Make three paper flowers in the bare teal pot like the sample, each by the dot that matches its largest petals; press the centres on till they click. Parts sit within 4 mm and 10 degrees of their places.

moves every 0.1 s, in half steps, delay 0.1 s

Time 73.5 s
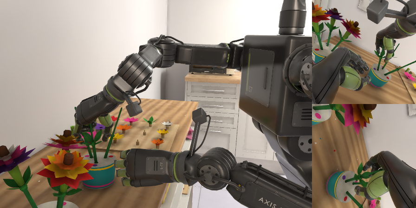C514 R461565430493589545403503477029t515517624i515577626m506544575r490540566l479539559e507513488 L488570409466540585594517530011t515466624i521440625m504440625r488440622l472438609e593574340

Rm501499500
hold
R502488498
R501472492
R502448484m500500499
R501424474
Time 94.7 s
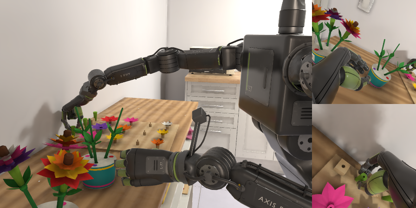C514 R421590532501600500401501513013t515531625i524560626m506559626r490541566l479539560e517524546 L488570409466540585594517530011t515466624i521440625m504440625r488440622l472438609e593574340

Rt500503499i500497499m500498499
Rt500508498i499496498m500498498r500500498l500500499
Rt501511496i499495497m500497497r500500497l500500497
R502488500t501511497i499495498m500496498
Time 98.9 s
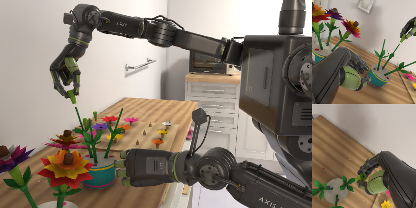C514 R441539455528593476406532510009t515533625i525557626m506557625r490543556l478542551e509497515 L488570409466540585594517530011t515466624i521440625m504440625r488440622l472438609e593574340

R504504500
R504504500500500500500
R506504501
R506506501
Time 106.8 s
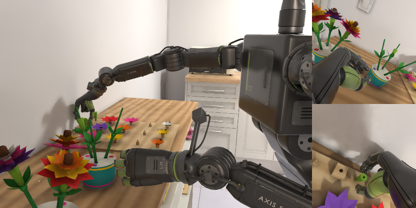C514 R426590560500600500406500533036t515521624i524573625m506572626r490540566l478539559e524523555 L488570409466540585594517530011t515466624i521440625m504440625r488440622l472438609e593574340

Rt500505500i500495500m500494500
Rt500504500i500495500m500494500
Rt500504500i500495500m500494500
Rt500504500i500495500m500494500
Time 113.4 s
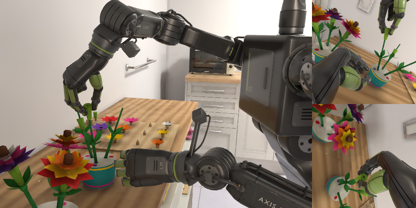C514 R460541420501592538412520456009t515532625i524557625m507556626r490542559l479541553e512494483 L488570409466540585594517530011t515466624i521440625m504440625r488440622l472438609e593574340

R503520510e489530509
R502530516
R504542521
R503550523
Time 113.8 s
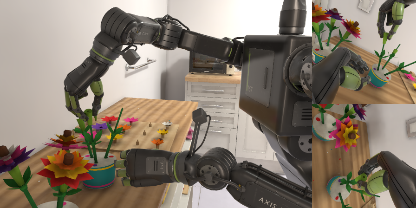C514 R460546422502592538412520456009t515532625i524557625m507556626r490542559l479541553e510498486 L488570409466540585594517530011t515466624i521440625m504440625r488440622l472438609e593574340

R504544521
R504532517e492528515
R503520512e493530509
R503514508e495524506
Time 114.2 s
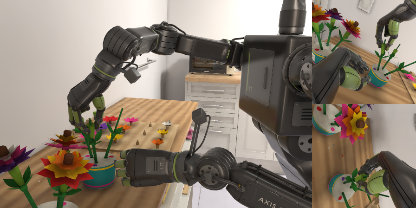C514 R460555426501592538412519456009t515532625i524557625m507556626r490542559l479541553e508503490 L488570409466540585594517530011t515466624i521440625m504440625r488440622l472438609e593574340

R502506504
hold
R504498502
hold
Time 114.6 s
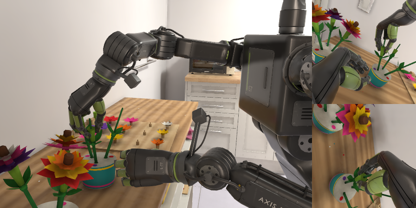C514 R460558426502592538412520456009t515532625i524557625m507556626r490542559l479541553e507506491 L488570409466540585594517530011t515466624i521440625m504440625r488440622l472438609e593574340

hold
Rt501506498i500497499m500498499
Rt500502500i500499500m500499500
Rt500499500i500501500m500501500
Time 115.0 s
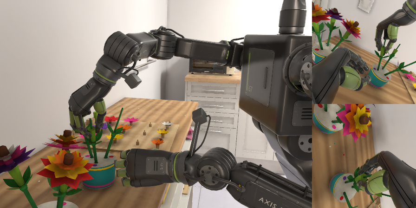C514 R460558427502592538412520456009t515532625i524557625m507556626r490542559l479541553e507506491 L488570409466540585594517530011t515466624i521440625m504440625r488440622l472438609e593574340

R502498502t500497500i500503500m500503500
Rt500495500i500505500m500505500
Rt500486499i501516499m500517499r500499503l500499502
Rt500491500i500513500m500514500r500498503l500500503
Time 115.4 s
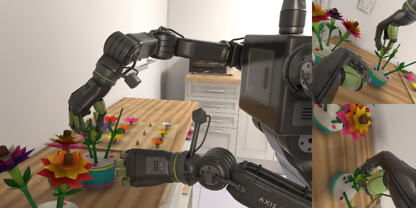C514 R460558427502592538412520456015t515529625i524560625m507559626r490542559l479541553e507506491 L488570409466540585594517530011t515466624i521440625m504440625r488440622l472438609e593574340

Rt500495500r500498504l500499503
Rt500501500r500499503l500500503
hold
R502494502r500500502l500500502
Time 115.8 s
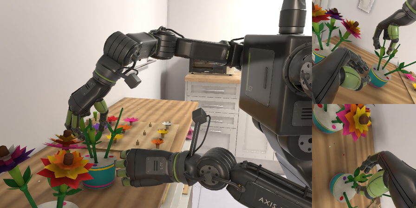C514 R460558427502592538412520456037t515521625i524573625m507573626r490540563l479540557e507506491 L488570409466540585594517530011t515466624i521440625m504440625r488440622l472438609e593574340

R502480496
R501460488r500500502
R500434480498502502500l500499501
R498418482498504502500r500501501
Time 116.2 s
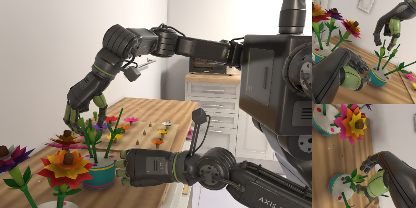C514 R460552425502592538412520456036t515521624i524573625m507573626r491539565l478540559e508505490 L488570409466540585594517530011t515466624i521440625m504440625r488440622l472438609e593574340

R494422521498510502500
R486438567496514504500
R480464602494518503500
R481488615494518503500
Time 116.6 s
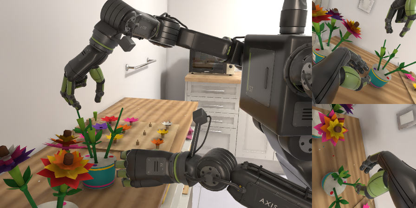C514 R458538431502593535409516463036t515521624i524573625m507573626r491540566l478539559e509497492 L488570408466540585594517530011t515466624i521440625m504440625r488440622l472438609e593574340

R483502615494518503500
R483506613494518503500
R485510611494520503500
R485514611496520504500
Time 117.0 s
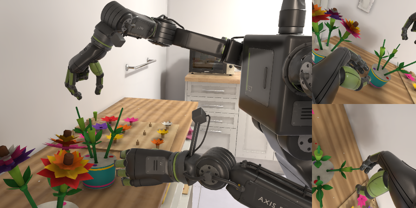C514 R453538456504595530404512475036t515521624i524573625m507573626r491540566l478539559e509497514 L488570409466540585594517530011t515466624i521440625m504440625r488440622l472438609e593574340

R483518613496518504500e517526584
R483518615494518503500
R483520615494518503500
R483522613494518503500
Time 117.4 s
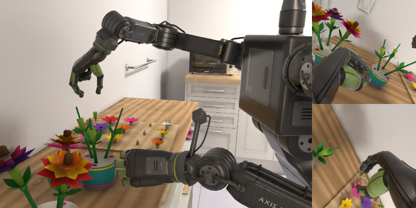C514 R449543480506597525401509489036t515521624i524573625m507573626r491540566l478539559e512501533 L488570409466540585594517530011t515466624i521440625m504440625r488440622l472438609e593574340

R485522611496518504500
R486524609496518504500
R486524609494520503500
R486526609493520505500
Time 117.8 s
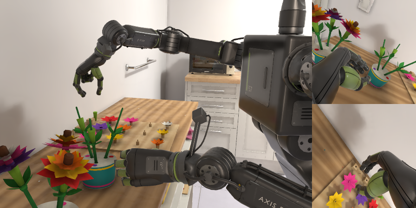C514 R446548503506598520400506502036t515521624i524573625m507573626r491540566l478539559e519506547 L488570409466540585594517530011t515466624i521440625m504440625r488440622l472438609e593574340

R486526609493518505500
R486526607496518504500
R486528607496518504500
R486530605493518505500
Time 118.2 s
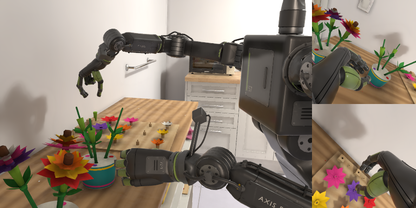C514 R442554527506599515401504516036t515521624i524573625m507573626r491540566l478539559e527510558 L488570409466540585594517530011t515466624i521440625m504440625r488440622l472438609e593574340

R486530605493518505500
R486530605493518505500
R486532605496518504500
R486534605496520504500
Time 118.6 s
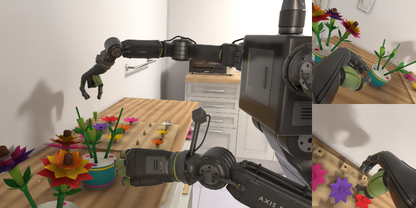C514 R438562550504600509404502529036t515521624i524573625m507573626r491540566l478539559e532514564 L488570409466540585594517530011t515466624i521440625m504440625r488440622l472438609e593574340

R486536603495520506500
R487538601495518506500
R487542599493518505500
R487542593493518505500
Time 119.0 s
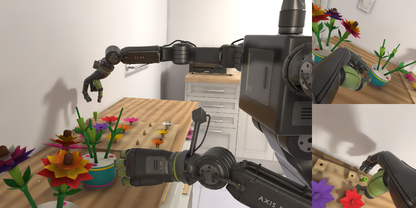C514 R435570572503600504409501542036t515521624i524573625m507573626r491540566l478539559e533518565 L488570409466541585594517530011t515466624i521440625m504440625r488440622l472438609e593574340

R489538575495514506500
R492534553498510504500
R496528532500508502500
R500522516500506502500
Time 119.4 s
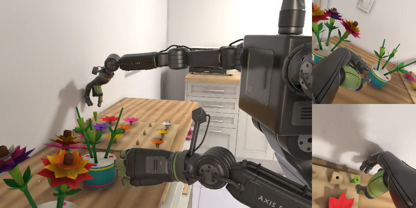C514 R433579587501600500414501551036t515521624i524573625m507573626r491540566l478539559e529523560 L488570409466541585594517530011t515466624i521440625m504440625r488440622l472438609e593574340

R501510506
hold
Rm499500499
hold
R502498498
R502510496m500502500
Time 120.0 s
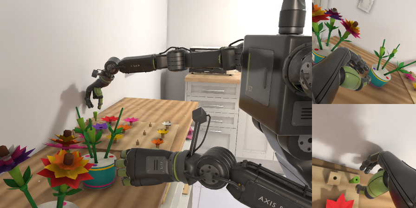C514 R433582589500600500415500552035t515521624i524573625m506571625r491540566l478539559e528525559 L488570409466540585594517530011t515466624i521440625m504440625r488440622l472438609e593574340

R502522496
R502530496
R502528498m501502501
R502524498
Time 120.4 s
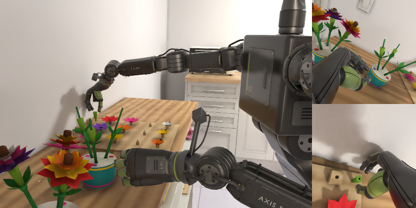C514 R433586588500600500415500552036t515521624i524573625m506572625r491540566l478539559e527527558 L488570409466541585594517530011t515466624i521440625m504440625r488440622l472438609e593574340

R502516496
hold
R502500498
Rm500500499
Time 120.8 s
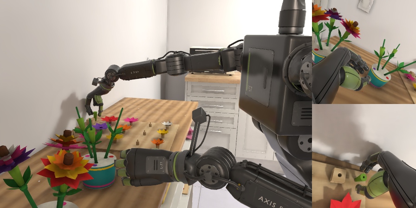C514 R433591588500600500415500552037t515521624i524573625m507574626r491540566l478539559e527529557 L488570409466541585594517530011t515466624i521440625m504440625r488440622l472438609e593574340

hold
Rt500505500i500495500m500495500
hold
Rt500505500i500494500m500496500
Rt500504500i500494500m500495500
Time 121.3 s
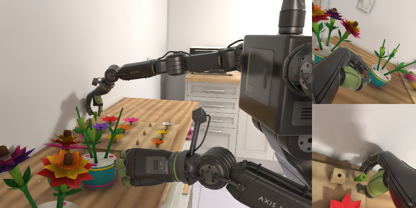C514 R433590588500600500415500552029t515525624i524569625m507569625r491540566l478539559e527529557 L488570409466541585594517530011t515466624i521440625m504440625r488440622l472438609e593574340

Rt500504500i500494500m500495500
Rt500504500i500494500m500495500
Rt500504500i500494500m500495500
Rt500504500i500494500m500495500
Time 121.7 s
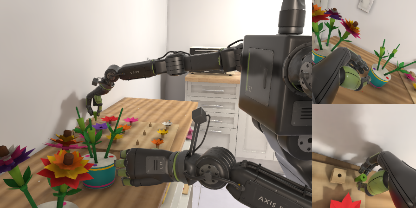C514 R433590588500600500415500552018t515530624i524562626m507563625r491540566l478539559e527529557 L488570409466541585594517530011t515466624i521440625m504440625r488440622l472438609e593574340

Rt500505500i499494500m500495500
Rt500503500i499494500m500495500
Rt500500499i499499500m500497500
Rt501506498i499497498m499498499
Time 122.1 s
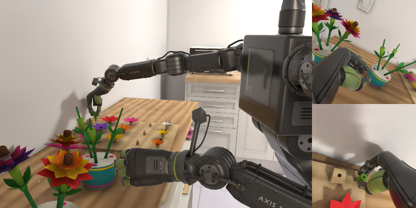C514 R433590588500600500415500552010t515532625i524556626m507558626r491540566l478539559e527529557 L488570409466541585594517530011t515466624i521440625m504440625r488440622l472438609e593574340

Rt501512497i499495498m499497498r500500497l501501498
Rt501512497
R502494498l501501497
R502482498t501509498i499494498r499500497
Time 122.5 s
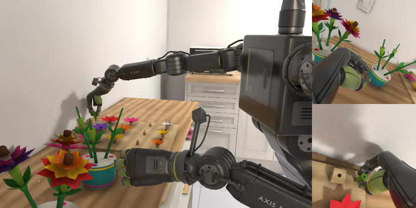C514 R433590588500600500415500552008t515534624i524556626m506558625r491540564l479540558e527529557 L488570409466541585594517530011t515466624i521440625m504440625r488440622l472438609e593574340

R505464494m500496498l500500498
R510450483500498502500r500500497l500500498
R518442466500496504500
R529442441499494506500r500501497l500501498
